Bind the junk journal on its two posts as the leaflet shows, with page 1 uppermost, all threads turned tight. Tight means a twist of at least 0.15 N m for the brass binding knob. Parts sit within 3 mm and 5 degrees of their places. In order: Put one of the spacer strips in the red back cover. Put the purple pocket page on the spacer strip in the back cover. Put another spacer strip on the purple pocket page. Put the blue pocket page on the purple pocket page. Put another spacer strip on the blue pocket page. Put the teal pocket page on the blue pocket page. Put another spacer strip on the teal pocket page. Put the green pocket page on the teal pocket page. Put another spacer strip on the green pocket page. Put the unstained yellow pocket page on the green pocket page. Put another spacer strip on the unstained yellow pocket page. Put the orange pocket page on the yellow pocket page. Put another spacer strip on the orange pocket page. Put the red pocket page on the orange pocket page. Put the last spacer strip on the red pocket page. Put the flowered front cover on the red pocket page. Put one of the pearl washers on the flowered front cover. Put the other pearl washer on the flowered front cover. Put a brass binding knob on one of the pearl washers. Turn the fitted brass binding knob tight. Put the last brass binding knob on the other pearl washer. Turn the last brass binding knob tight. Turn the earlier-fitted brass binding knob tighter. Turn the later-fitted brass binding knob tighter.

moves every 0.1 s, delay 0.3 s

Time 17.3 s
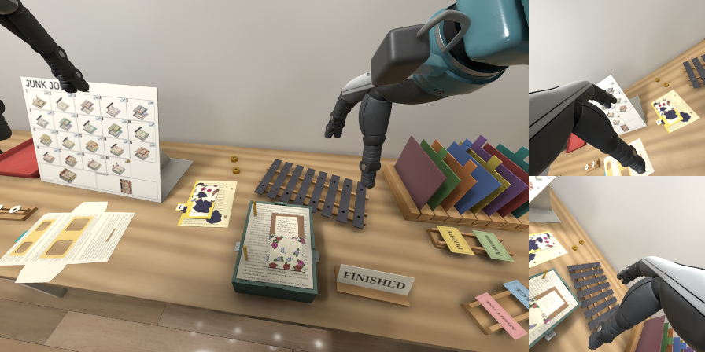C544 R530540306500600500488500599096t515488623i521606624m504606625e605506283 L439518300500600500512500401096t515512623i521394624m504394625e381499246 E493544

hold
R500498500 L500498499
R500491499e498501505 L500491498e501501508
R500483498501500500500e496499506 L500484498e502498512
R500478498e495494505 L500478499501500500500e503493510
R500474499e495490503 L501473499e505488509
R500475500e496488500 L500474499e505486506
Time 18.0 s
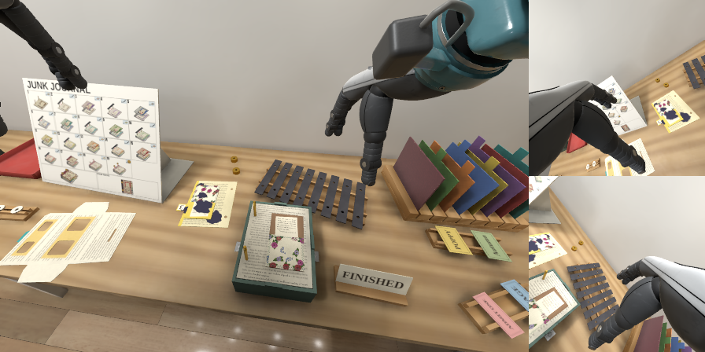C544 R530539307500600500488500599096t515488623i521606624m504606625e605508284 L439517301500600500512500401096t515512623i521394624m504394625e381501248 E493544

R500479500e497487499 L500479500e504486503
R500481500e497488499 L500481501e504486502
R500482500e498488498 L500482500e503487502
R500481500e498487498 L500481500e504486502
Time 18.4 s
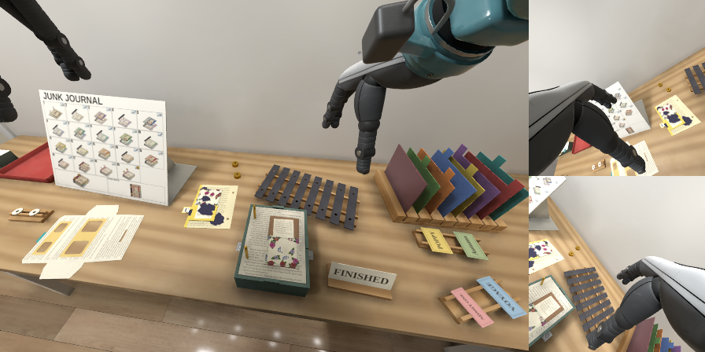C544 R530538311500600501488499599096t515488623i521606624m504606625e602514290 L438516305500600501512501401096t515512623i521394624m504394625e383506257 E493544

R500479501e497487499 L500480501e504486502
R500480501e497488499 L500481501e504486503
R500480501e496488499 L500481501e505487504
R500483501e496490500 L500482501e505488504
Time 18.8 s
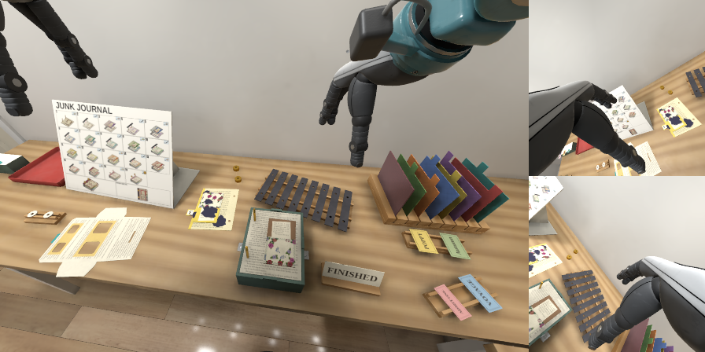C544 R529538315500600501488499599096t515488623i521606624m504606625e601517293 L438516309500600501512501401096t515512623i521394624m504394625e384509261 E493544

R500488501499500500500e497494500 L500487502499500500500e504492504
R499495501e496501502 Le503499505
Re497504503 L500500502
R500500501
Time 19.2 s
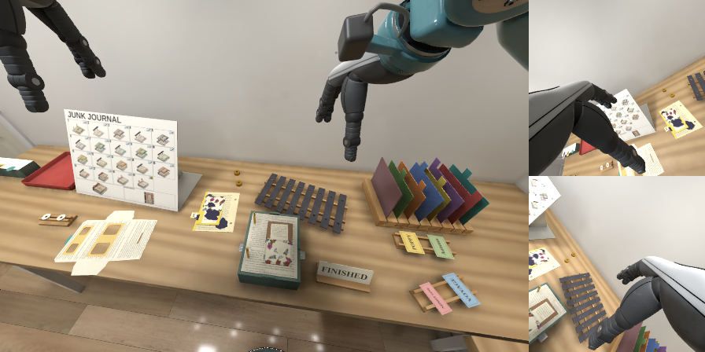C544 R529540320500600500488500599096t515488623i521606624m504606625e599522297 L437518313500600501512501401096t515512623i521394624m504394625e385513267 E493544

hold
L500498499
hold
B505496493
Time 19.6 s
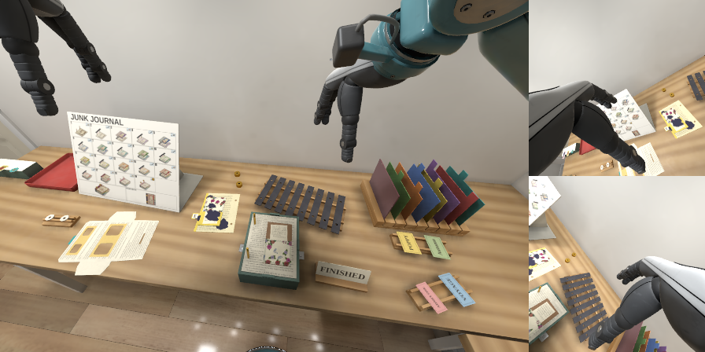C544 R528541321500600500488500599096t515488623i521606624m504606625e598524298 L437519315500600500512500401096t515512623i521394624m504394625e386515269 E493544

B515486477
B527476461
B535468449
B537465444
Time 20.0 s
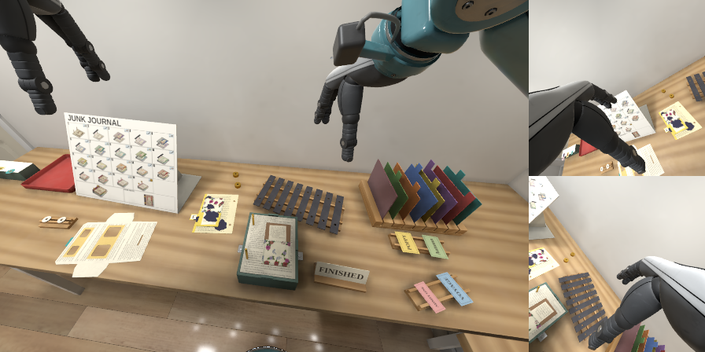C543 R528540321500600500488500599096t515488623i521606624m504606625e597524299 L437519315500600500512500401096t515512623i521394624m504394625e386515268 E493544

B535467446
B529473456
B520482470
hold
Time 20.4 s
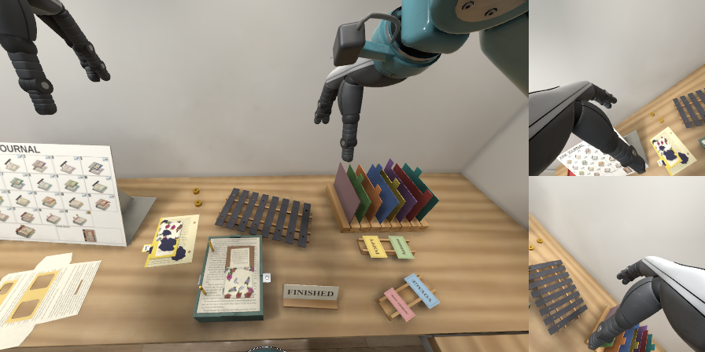C544 R528541321500600500488500599096t515488623i521606624m504606625e594524298 L437519314500600500512500401096t515512623i521394624m504394625e383514263 E493544

hold
hold
hold
hold
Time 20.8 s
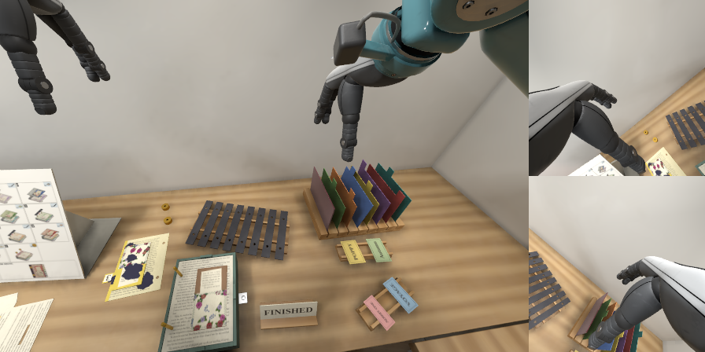C544 R528541321500600499487501599096t515488623i521606624m504606625e597524298 L437519314500600499512499401096t515512623i521394624m504394625e386514268 E493544

hold
hold
R502495502501498500500t500502501i500498501m500497500 L503505500500503500500t500498501i500502501m500503500
R506490506501494499500t500508501i500492501m500492500e508493493 L509511502500506500500t500492501i500508501m500508500e497501497
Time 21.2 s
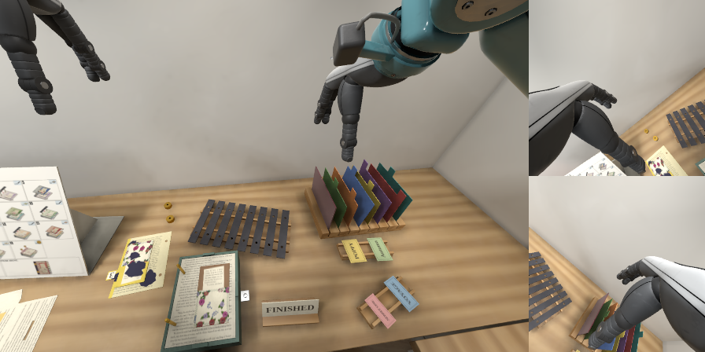C544 R528541321500600500488500599096t515488623i521606624m504606625e597524298 L437519314500600500512500401096t515512623i521394624m504394625e386514268 E493544

R512482512502489498500t500511501i500489501m500488500e515487486 L517521503500511500500t500489501i500511501m500512500e494503495
R517475516503484497500t500512500i500488500m500488500e520486482 L524530502500517500500t500488500i500512500m500512500e493506495
R524471522504478497500t500512500i500489500m500488500e521494482 L532540504500523499500t500488500i500511500m500512500e495517502
R529473527505473496500t500512500i500489500m500488500e519503485 L538548506500527499500t500488500i500511500m500512500e501527510
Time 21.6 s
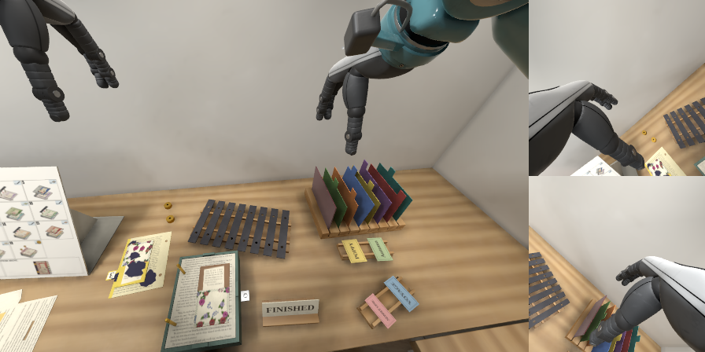C544 R530538322501600501481499598091t515494624i521599626m504601625e599523297 L440522315500600500506500400091t515506624i521401626m504400625e385515268 E493544

R533482530506470495500t500514500i500488500m500488500 L542552506501529499500t500486500i500512500m500512500e503532514
R534493529506469495500t500512500i500489500m500488500 L543553506501529499500t500488500i500511500m500512500e506532515
R535506528507469495500t500511500i500488500m500488500e514521492 L542553505500530499500t500489500i500511500m500511500e504518509
R536518527507469495500t500509500i500488500m500488500 L542553505500530499500t500498500i500503500m500501500e514534517
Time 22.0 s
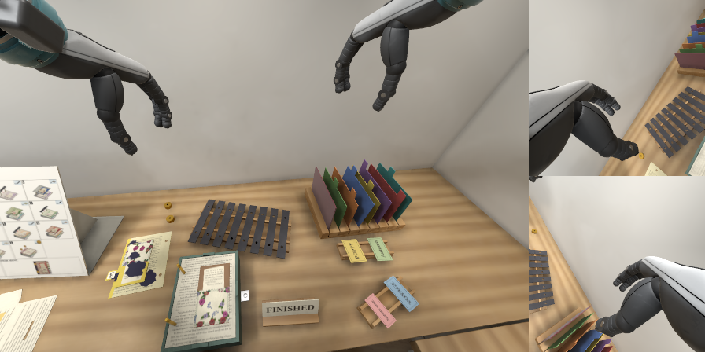C544 R541526333505600508449496586061t515509624i521584626m504585625e607520290 L454540317500600500471500404061t515491624i521416626m504415625e384521270 E493544

R537531526506469494500t500509500i500487500m500488500 L542552506501530499500t501485497i500511498m500505499e520543521
R536542526506470494500t500510500i500494500m500490500 L543554507500530499500t500499500i500502500m500503500
R534549523506472495500t500509500i500494500m500494500 L542553507501529499500t500493499i500506499m500504499
R532553519506474495500t500503499i500495499m500498499 L542553505501529499500t501482495i500513497m500508498
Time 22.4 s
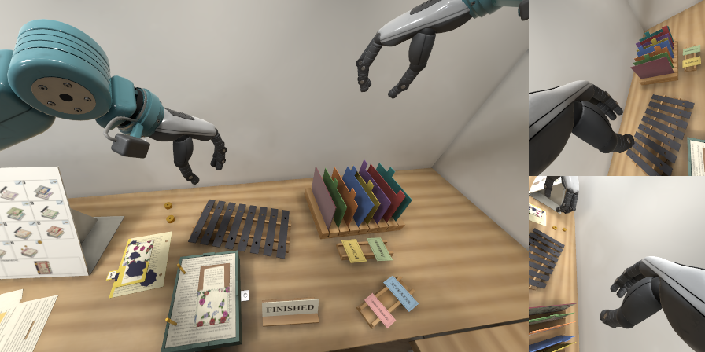C544 R556530345505598519416494554032t515522624i521569626m504569626e613528287 L472563319501600500433501426040t515480624i521426625m504425625e388533276 E493544

R530556517505476496500t501514495i499487496m500494497 L541553505501529499500t499503501i500498501m500500501
R528558516504479496500t500501500i500499500m500499500 L541553506501530500500m500498501
R525558514504481496500t501510497i500495498m500497499 L541552506501530500500
R521555512504483497500t502518493i500489496m500494498e496514503 L540550506501528499500i500497500
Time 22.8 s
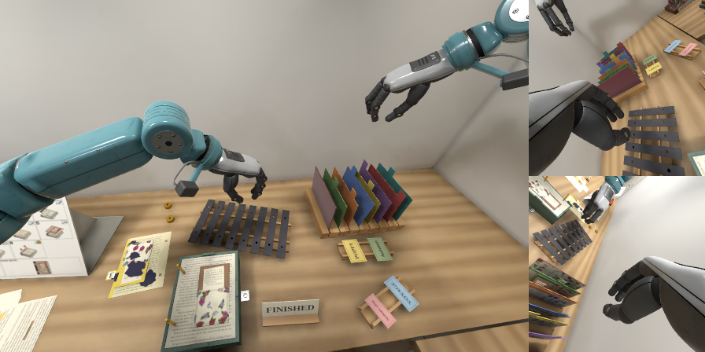C544 R570552355502596529401497516014t515531624i521560625m504561625e617538283 L491586321502600500408502462015t516465621i521438623m504432624e400549284 E493544

R514548510503488498500t500496501i500503501m500501501 L534545505501524499500
R507540508502494498500t499490504i500508503m500504502 L526538503501519499500
R502530505i500507502 L514530502501511500500
R500520503 L505522501501504500500
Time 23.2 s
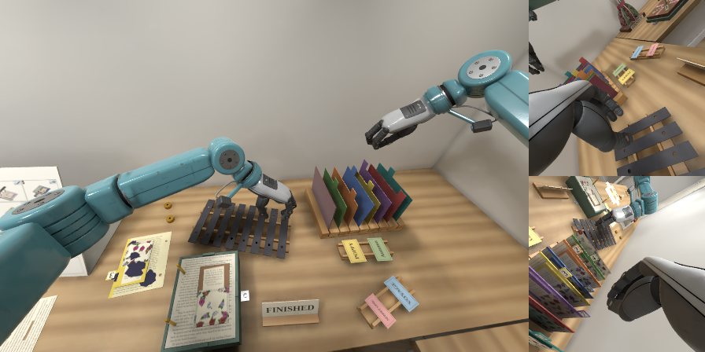C544 R580576361497594533401501490000t516544620i521553623m504556623e616546283 L508608324503600499400503503034t514478625i521429626m504429625e420562290 E493544

R499510502 L501511501501501500500
hold
R500500500 L500500501
hold
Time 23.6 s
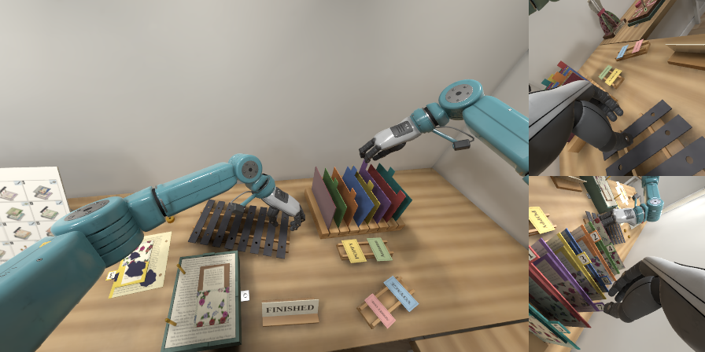C544 R581588363497594534401502487013t515533624i521561625m504561625e615551284 L514620324503600499402503517034t514478625i521429625m504429625e432568290 E493544

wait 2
L502505499
L504511498
L504515498
L503514498
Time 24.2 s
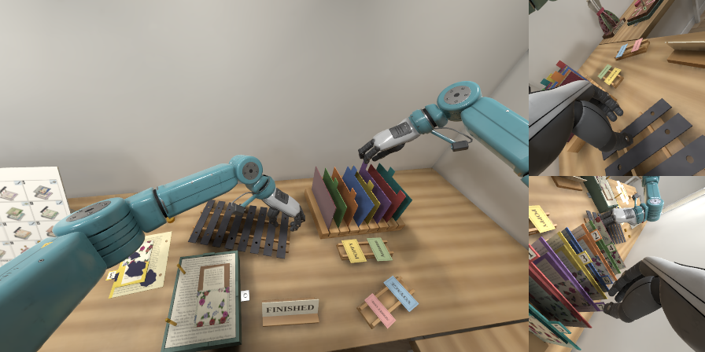C544 R581588363498594534401502487013t515533625i521561625m504561625e615551284 L514620325503600499402503517034t514478625i521429625m504429625e433568289 E493544

L503511499
L503508500
L502506500
L501505499t501500500
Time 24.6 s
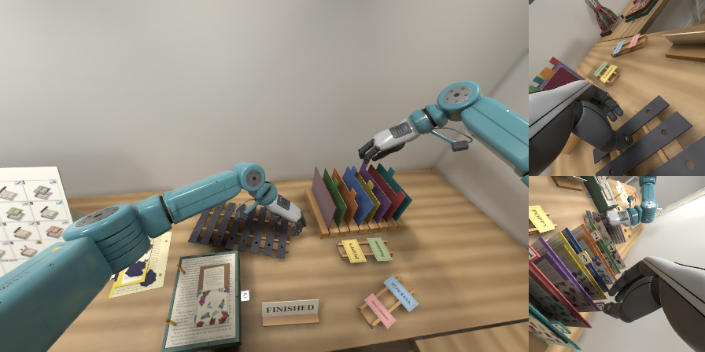C544 R581588363498594534401502487013t515533625i521561625m504561625e615551284 L515626324503600499402503517034t514478625i521429625m504429625e435571288 E493544

Le499498501
hold
hold
hold
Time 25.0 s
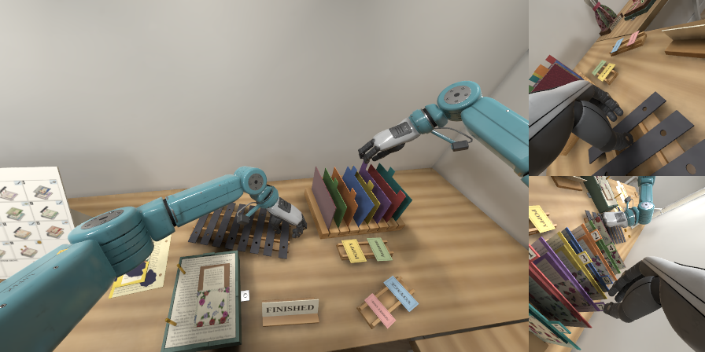C544 R581588363498594534401502487013t515533625i521561625m504561625e615551284 L516629323503600499402503517034t515478625i521429625m504429625e436572288 E493544

Lt500494500i500505500m500505500
hold
Lt500494500i500506500m500505500
Lt500495500i500506500m500505500
Lt500495500i500506500m500505500
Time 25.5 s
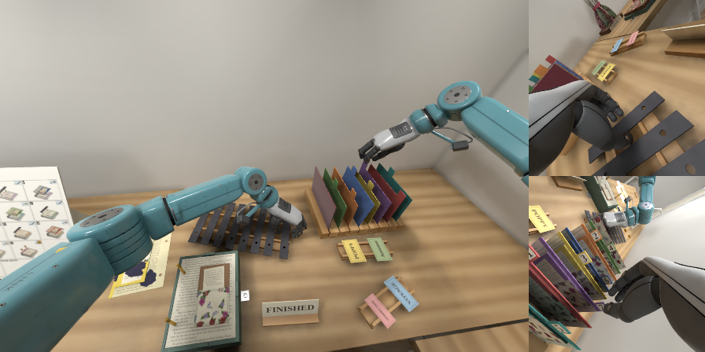C544 R581588363498594534401502487013t515533625i521561625m504561625e615551284 L516629323503600499402503517029t515475625i521431626m504431625e436572288 E493544

Lt500500499i500500499m500505500
Lt500495499i500503499m500500499
Lt500492498i500504499
hold
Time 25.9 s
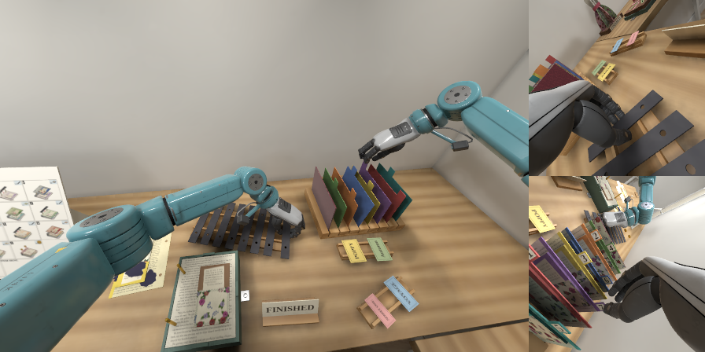C544 R581588363498594534401502487013t515533625i521561625m504561625e615551284 L516628324503600499402503517021t515472625i521436626m504436626e436572288 E493544

Lm500502500
hold
hold
hold
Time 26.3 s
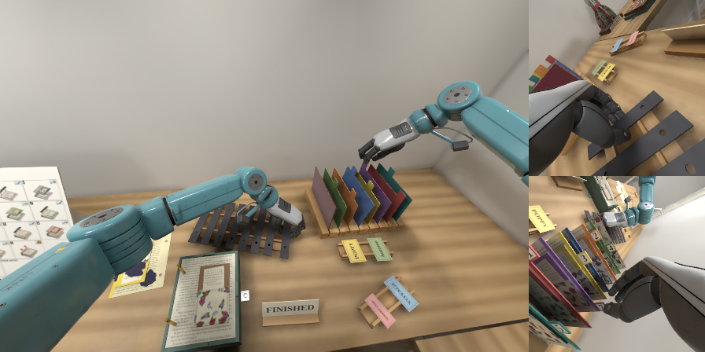C544 R581588363498594534401502487013t515533625i521561625m504561625e615551284 L516629324503600499402503517021t515471625i521436626m504435625e436572288 E493544

hold
L501497500
L501493500
L500484500
L498473500t502494499i499505499m500503499
L488468492500498500500
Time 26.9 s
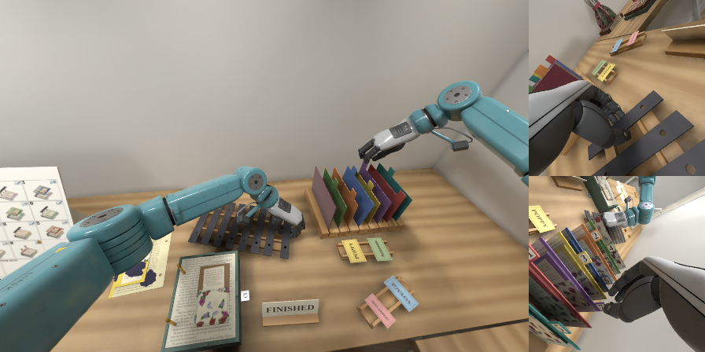C544 R581588363498594534401502487013t515533625i521561625m504561625e615551284 L516628323503600499402503517020t515471625i521436626m504435626e436571288 E493544

L470470479500496500500
L455474469500495500500e438491489
L448479464500494500500e434491482
L447482462499493500500e436492474
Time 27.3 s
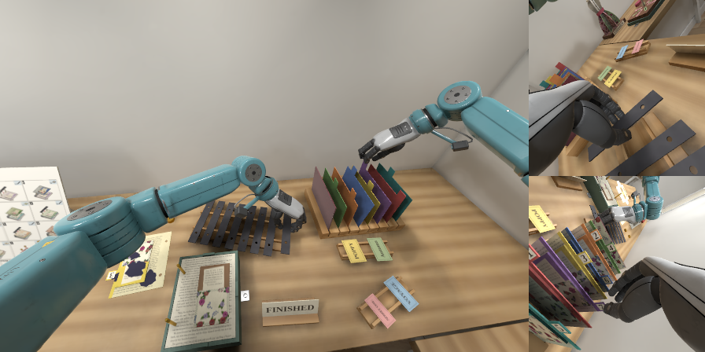C544 R581588363497594534401502487013t515533625i521561625m504561625e614551284 L514618322503600500401503516020t516471625i521436626m504436626e431568290 E493544

L447483462499493500500e440491468
L447483462499493500500e443488462
L446484462498493500500
L446483462498493500500
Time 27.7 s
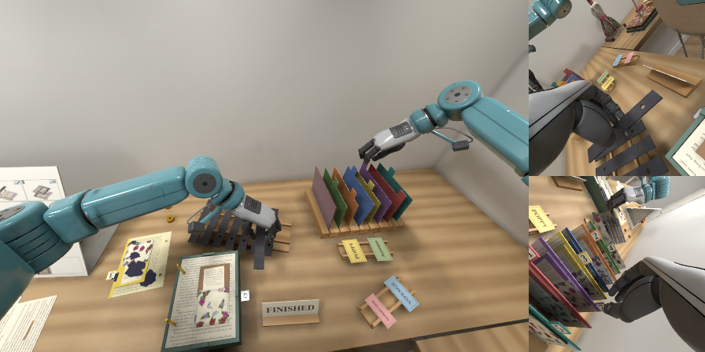C544 R581588363497594534401502487013t515533625i521561625m504561625e615551284 L494608308503600501400503507020t516472625i521436626m504436625e404564282 E493544

L446483462499494500500
L450488464499494500500
L456496469499495501500t500494498m500501499
L469505479499496501500
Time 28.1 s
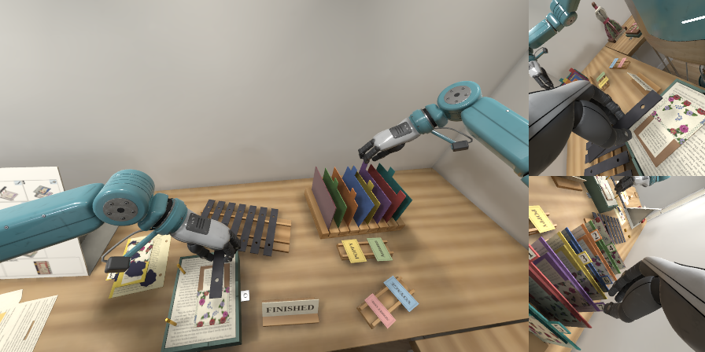C544 R581588363497594534401502487013t515533625i521561625m504561625e615551284 L471601292503600501400503496020t516472625i521436626m504436625e380558263 E493544

L485514490
L496514497
L500508501
hold
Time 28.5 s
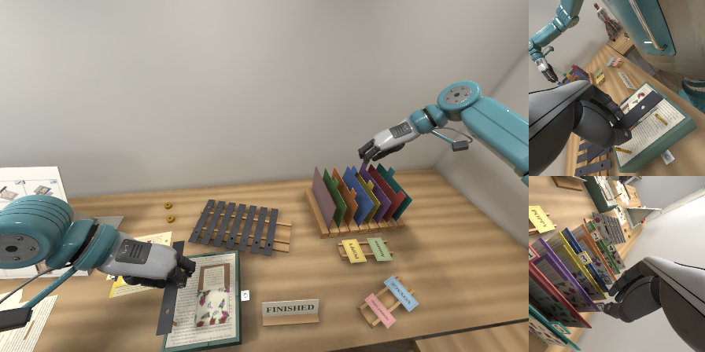C544 R581588363497594535401502487013t515533625i521561625m504561625e615551285 L453599279503600501401503489020t516472624i521436626m504436625e367551240 E493544

hold
hold
L500501500499501499500
L500503499498502498500
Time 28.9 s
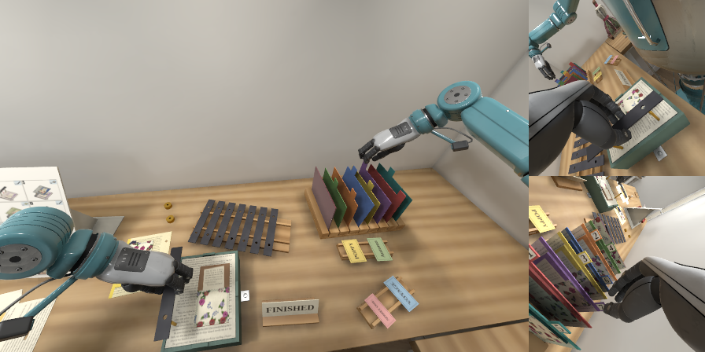C544 R581588363498594534401502487013t515533625i521561625m504561625e615551284 L452602278503600500401503488020t515471624i521436626m504436625e367551239 E493544

L500504499497502498500
L500504500498502498500
L500502500499502499500
hold
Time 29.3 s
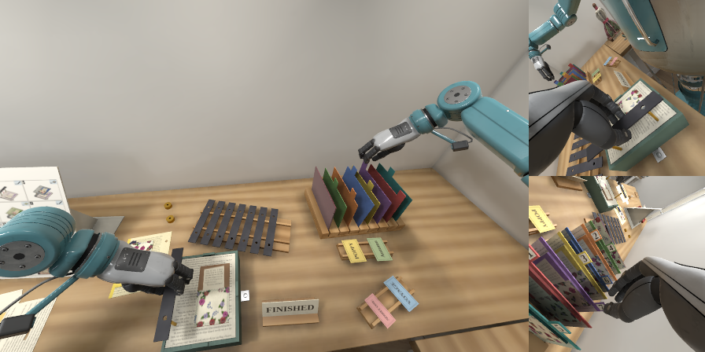C544 R581588363498594534401502487013t515533625i521561625m504561625e615551284 L452603278505600498401504490020t515471624i521436626m504436625e367552239 E493544

L500500500
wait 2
L500501500
L500502500t499494499
L500503500
L500504500
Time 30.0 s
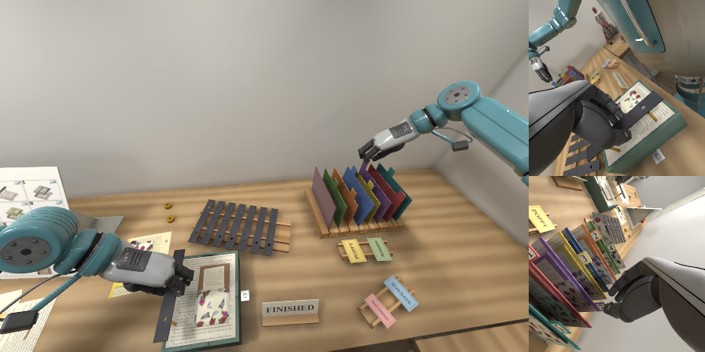C544 R581588363498594534401502487013t515533625i521561625m504561625e615551284 L452604278506600497400505492020t515471624i521436626m504436625e367552239 E493544

L501503500
hold
L500501501
L499502501
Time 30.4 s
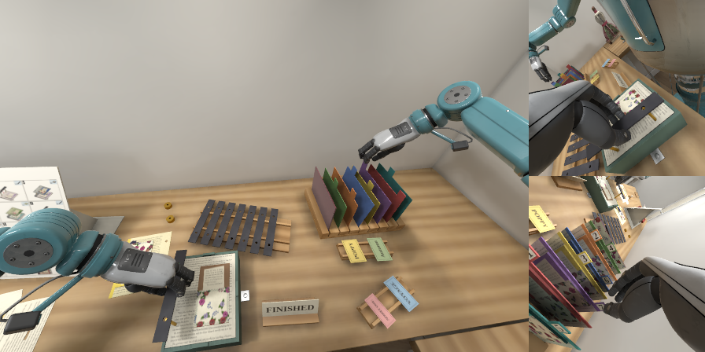C544 R581588363498594534401502487013t515533625i521561625m504561625e615551284 L452605278506600497400505492020t514472624i521437626m504436625e367553239 E493544

L499502500
L499502499
L500502499
L500502500t502494499
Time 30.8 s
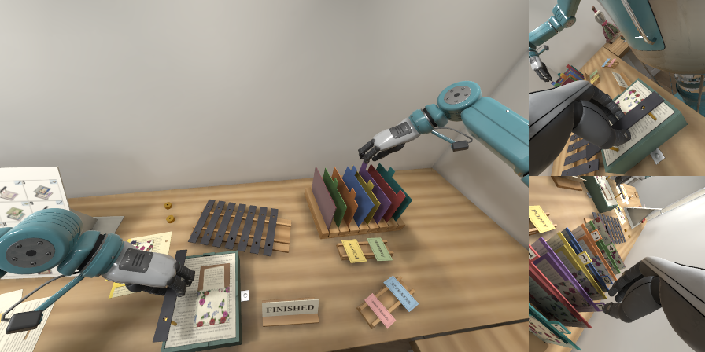C544 R581588363498594534401502487013t515533625i521561625m504561625e615551284 L452605278506600497400506492020t514472625i521437626m504436625e367553239 E493544

hold
hold
hold
hold
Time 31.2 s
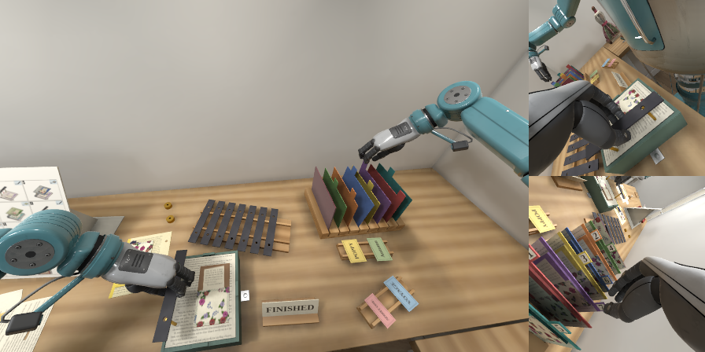C544 R581588363498594534401502487013t515533625i521561625m504561625e615551284 L452606278506600497400506492020t514472625i521437626m504436625e367553239 E493544

L500498500
L500496500
L500495500
L500495500
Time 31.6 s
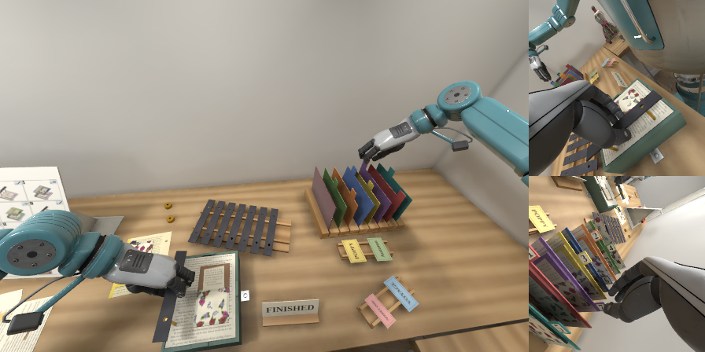C544 R581588363498594534401502487013t515533625i521561625m504561625e615551284 L452606278506600497400505492020t515471625i521437626m504436625e367553239 E493544

L500497500
hold
hold
L500502500500498500500
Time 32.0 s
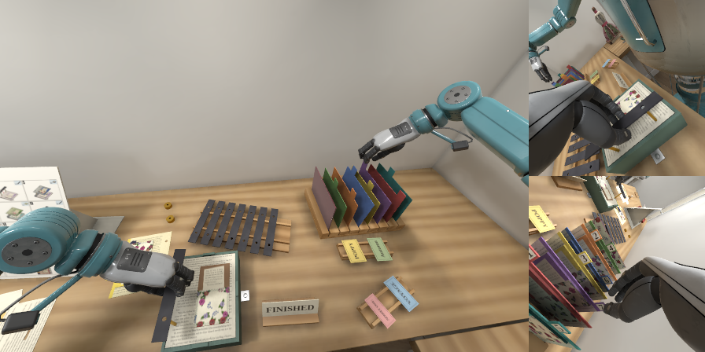C544 R581588363498594534401502487013t515533625i521561625m504561625e615551284 L452604278506600497400505492020t515471625i521437626m504436625e367553239 E493544

L501504500500497500500
hold
L500502500
L500502500
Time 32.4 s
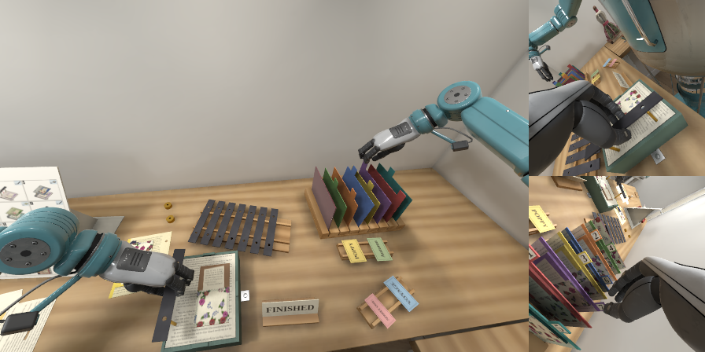C544 R581588363498594534401502487013t515533625i521561625m504561625e615551284 L452604278506600497401505490020t515471625i521437626m504436625e367553239 E493544

L500503500
hold
L501501501
L500501501
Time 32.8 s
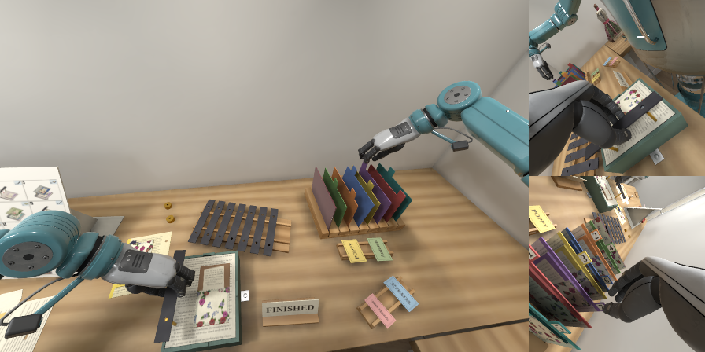C544 R581588363498594534401502487013t515533625i521561625m504561625e615551284 L452605278506600497401505489020t515471625i521437626m504436625e367553239 E493544

L499501500
L499501499
hold
hold
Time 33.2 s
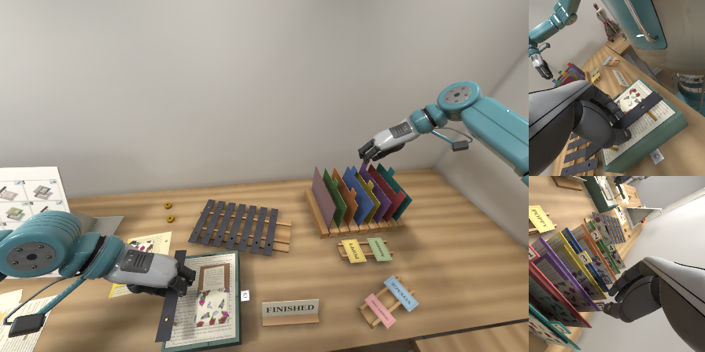C544 R581588363498594534401502487013t515533625i521561625m504561625e615551284 L452606278506600497401505489020t515471625i521437626m504436625e367553239 E493544

L500501500
hold
hold
hold
R500505502 L501502500
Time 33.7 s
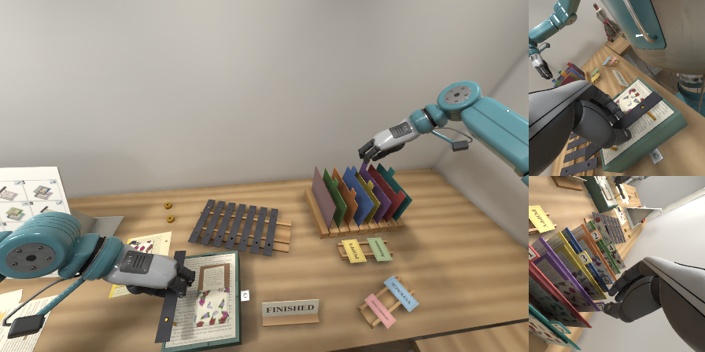C544 R581588363498594534401502487013t515533625i521561625m504561625e615551284 L452606278506600497401505489020t515471625i521437626m504436625e367553238 E493544

R500510503499500500500 L501505500
R500513505 L500506500
R501513505 L500507500
R501512505 L500511500
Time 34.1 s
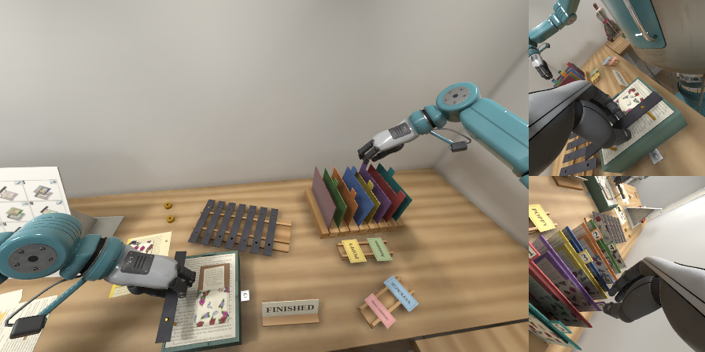C544 R581589364498594534401502486013t515533625i521561625m504561625e614551285 L452607278506600497401505489020t515471625i521437626m504436625e367554239 E493544

R501510504 L500514500
R500506502 L500515500
L500512500e501501502
R500500500 L500507500
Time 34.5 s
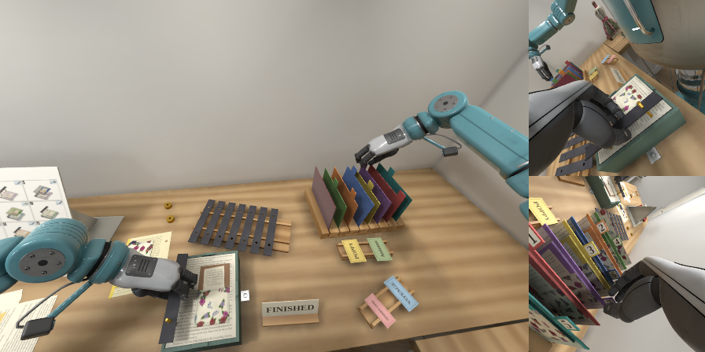C544 R582595366497594534401502487013t515533625i521561625m504561625e612553286 L452611278506600497401505489020t515471625i521437626m504436625e368555239 E493544

hold
hold
Lt500495499
Rt500504500i500497500m500497500 Lt500496499i500503499m500501500
